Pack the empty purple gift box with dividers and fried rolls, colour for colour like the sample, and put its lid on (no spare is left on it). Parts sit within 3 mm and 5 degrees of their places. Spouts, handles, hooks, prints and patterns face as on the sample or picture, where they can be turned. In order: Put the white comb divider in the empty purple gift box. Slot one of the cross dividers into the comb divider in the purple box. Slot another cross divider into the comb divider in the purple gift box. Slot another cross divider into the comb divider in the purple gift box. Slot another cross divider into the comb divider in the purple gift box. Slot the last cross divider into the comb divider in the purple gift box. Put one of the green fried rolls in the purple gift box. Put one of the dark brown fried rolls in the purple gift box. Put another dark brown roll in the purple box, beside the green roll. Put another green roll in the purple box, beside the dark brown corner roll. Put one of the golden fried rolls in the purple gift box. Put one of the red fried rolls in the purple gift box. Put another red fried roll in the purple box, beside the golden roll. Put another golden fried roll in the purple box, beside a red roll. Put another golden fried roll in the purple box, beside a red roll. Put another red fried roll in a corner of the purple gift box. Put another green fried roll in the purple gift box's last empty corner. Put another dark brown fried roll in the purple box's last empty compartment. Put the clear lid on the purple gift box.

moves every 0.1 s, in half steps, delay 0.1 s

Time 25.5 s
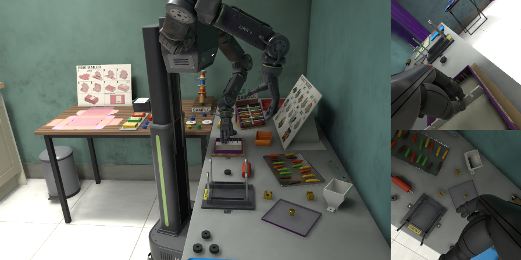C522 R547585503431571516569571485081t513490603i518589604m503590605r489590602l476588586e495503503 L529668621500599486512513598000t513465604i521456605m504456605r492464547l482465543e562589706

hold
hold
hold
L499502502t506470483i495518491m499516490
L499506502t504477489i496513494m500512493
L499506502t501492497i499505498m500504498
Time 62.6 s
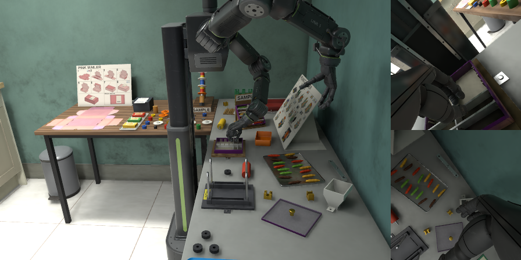C522 R597585521429571497571571504081t513490603i518589604m503590605r489590602l476588586e547503507 L540664625488599501599512494008t513471605i520450606m505451605r492466552l482466547e583589684

L476416576r500501502l500500501
L467436603500504500500r500501502l500500501
L462458621500504500500r500500502l500500501
L458472628500504500500l501501502e480458606
L460478629500504500500
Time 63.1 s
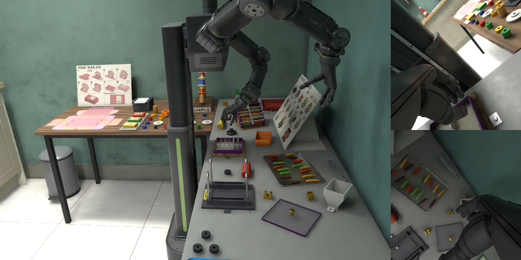C522 R597585521429571497571571504081t513490603i518589604m503590605r489590602l476588586e547503507 L535651644489599500599511492011t513473604i520448606m505449605r492467554l482466548e584581700

L460482629502504501500r500500501
L460482629502506501500
L459482631
L461482632501506498500e415438611
L463484631e396434607
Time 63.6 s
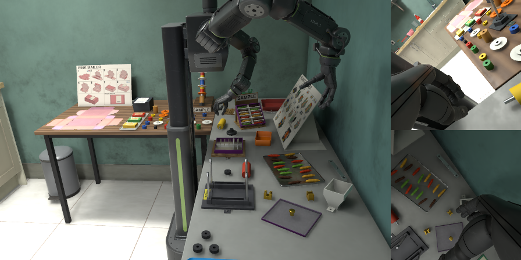C522 R597585521429571497571571504081t513490603i518589604m503590605r489590602l476588586e547503507 L527647672489599501599511489011t513473604i520448606m505449605r492466555l482467550e575570724

L467486633501504498500e386426597
L471488633502504501500e385420582
L478490634502506501500
L484492635503506499500
L490494637501506498500
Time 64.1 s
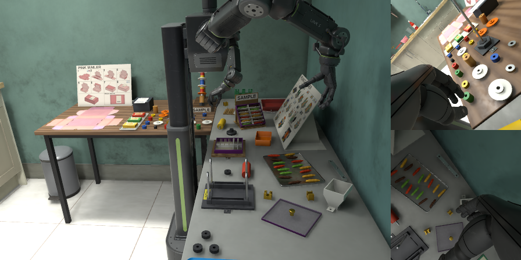C522 R597585521429571497571571504081t513490603i518589604m503590605r489590602l476588586e547503507 L521644704489599501598511485011t513473604i520448606m505449605r492466555l482467550e546550747

L495496635
L507500635501506498500
L522504632
L544510626503506499500
L563514616503506499500
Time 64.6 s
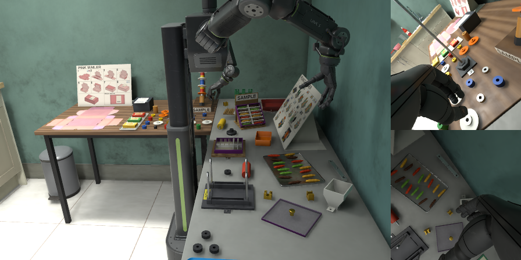C522 R597585521430571497571571504081t513490603i518589604m503590605r489590602l476588586e547503507 L523644730490600501598510482011t513473604i520448606m505449605r492466555l482467550e534538750

L586520601501506498500
L600522584501506498500
L612526565
L621528554501506498500
L625530547
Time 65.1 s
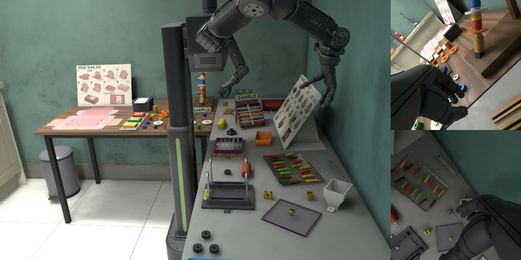C522 R597585521430571497571571504081t513490603i518589604m503590605r489590602l476588586e547503507 L543649750490600501597510479011t513473604i520448606m505449605r492466555l482467550e538540750

L621532542501504498500e578550475
L607534537502504497500e581548470
L591536530e576548467
L564540520
L540542511501502498500
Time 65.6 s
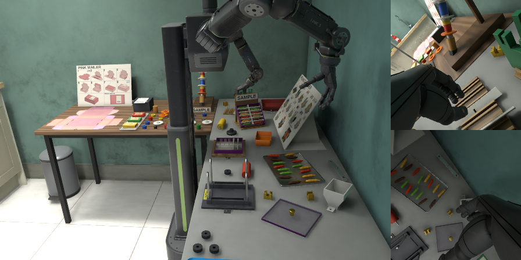C522 R598585521430571497571571504081t513490603i518589604m503590605r489590602l476588586e547503507 L567657758491600501597509476011t513473604i520448606m505449605r492466555l482467550e554551744

L519532504
hold
hold
hold
hold
L500498500
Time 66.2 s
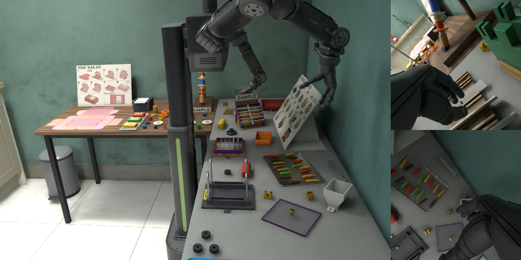C522 R597585521430571497571571504081t513490603i518589604m503590605r489590602l476588586e547503507 L571662759492600502597509475011t513473604i520448606m505449605r492466555l482467550e560557740

L498506499
L497516498499502497500
L494530494500502496500
L495538493498502495500
L494538494500500496500
L496534495
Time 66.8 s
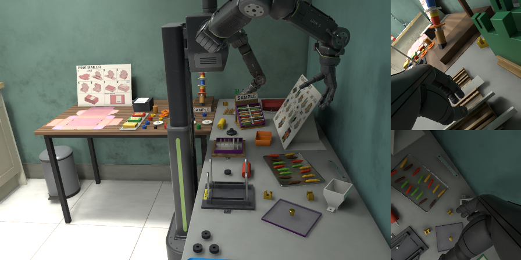C522 R597585521429571497571571504081t513490603i518589604m503590605r489590602l476588586e547503507 L570666758494600502596507475011t513473604i520448606m505449605r492466555l482467550e561560739

L497528498
L498524499
L498518499t500495500i500506500m500505500
L496510500
Lt500497500i500507500m500506500
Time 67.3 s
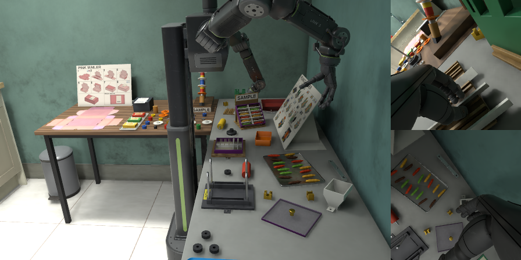C522 R597585521430571497571571504081t513490603i518589604m503590605r489590602l476588586e547503507 L570673758495600501597506475010t513472605i520449606m505450606r492466555l482467550e563565735

Lt501492497i499504498m500503498
Lt501490497r500500499l500500499
Lr500500498
Lt501493498i499503499m500503499l500500498
Lt501492497i500504499m500505498r500500498
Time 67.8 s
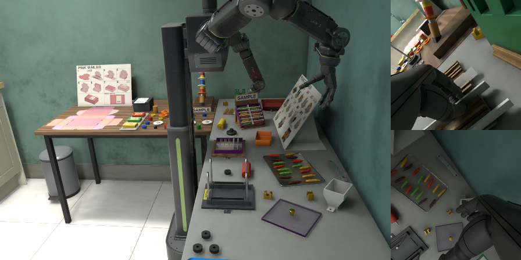C522 R597585521430571497571571504081t513490603i518589604m503590605r489590602l476588586e547503507 L570673758495600502597505475001t513468604i519454605m505452605r492466555l482467549e562566735

hold
Lt501490497i499505499m500506498r500499498l500499499
L497492501t501488496i499505498
L497472501
L489442499t501486494i499506497m499507496l500500499
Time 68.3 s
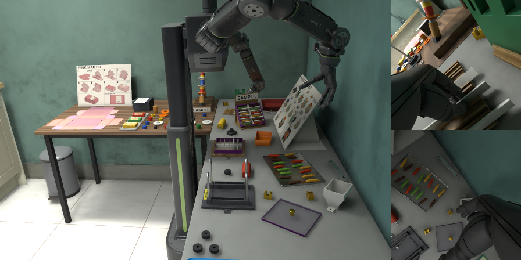C522 R597585521430571497571571504081t513490603i518589604m503590605r489590602l476588586e547503507 L570673758495600502597505475001t513468604i520455605m506453605r492466552l482467547e562565736

L474412490
L447402480t502484493i498507497m499509495r499500499
L419412468497498501500i498508497m499507497l500500499
L396432460t502484493i498509496r500499498
L385448456499496502500t502483493i498510496m499508496l500499499
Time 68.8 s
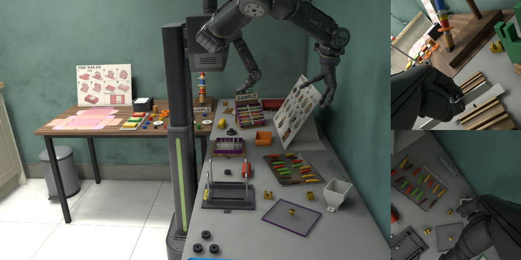C522 R597585521429571497571571504081t513490603i518589604m503590605r489590602l476588586e547503507 L562656756495600502597505475000t513466603i520456605m506454605r491466551l482466546e551549746

L382460450499496502500t503481492i497510496m499509496
L385464440498496503500
L393468424t503479490i497511495m499510495
L407472409498496503500t503478489i497513494m500511494r500500499l500500499
L423478395498496503500
